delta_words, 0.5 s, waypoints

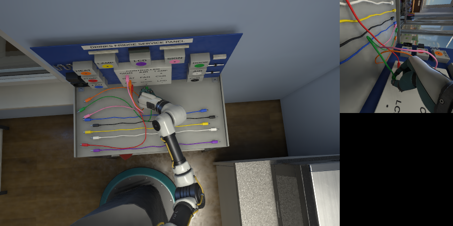R -101 1179 308, -9 63 77, -99 -2 -10, 1, tips 14 35 125, 16 58 127, 6 45 62, -10 43 56, -22 42 51. Base. Camera 1270, 0 98 18, 100 0 0

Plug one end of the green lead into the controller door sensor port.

R up 1 away 6 close 1t502521492i503480492m500500500r500500500l500500500 B500500500
